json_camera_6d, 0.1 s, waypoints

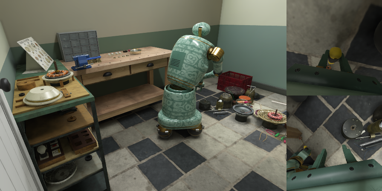R 705 -64 2255, 4 74 68, 100 -4 -1, 51. L 470 166 2338, -6 83 55, -83 26 -49, 32. Base. Camera 1237, -5 -91 -42
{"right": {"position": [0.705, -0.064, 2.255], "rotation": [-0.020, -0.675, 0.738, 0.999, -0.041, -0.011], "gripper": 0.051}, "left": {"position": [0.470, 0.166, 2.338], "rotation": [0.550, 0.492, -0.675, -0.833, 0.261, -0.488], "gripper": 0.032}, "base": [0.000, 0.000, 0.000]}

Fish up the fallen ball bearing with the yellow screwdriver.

{"right": {"position": [0.705, -0.064, 2.255], "rotation": [-0.020, -0.675, 0.737, 0.999, -0.041, -0.011], "gripper": 0.051}, "left": {"position": [0.468, 0.161, 2.339], "rotation": [0.546, 0.504, -0.670, -0.835, 0.263, -0.483], "gripper": 0.023}, "base": [0.000, 0.000, 0.001]}
